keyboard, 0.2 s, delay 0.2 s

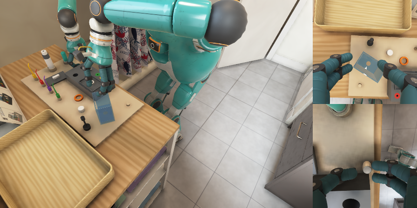R -355 581 749, 0 100 0, 62 0 78, 23, tips 0 -21 129, 12 19 131, -12 19 131. L -183 417 424, -24 93 -28, -78 0 63, 45, tips 0 32 146, 12 -30 147, -12 -30 147. Base. Camera 1451, 3 76 65, 100 -4 0

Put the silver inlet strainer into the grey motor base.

R> f1 x10 thumb 0 5 -3 index 0 -6 -2 middle 0 -6 -2
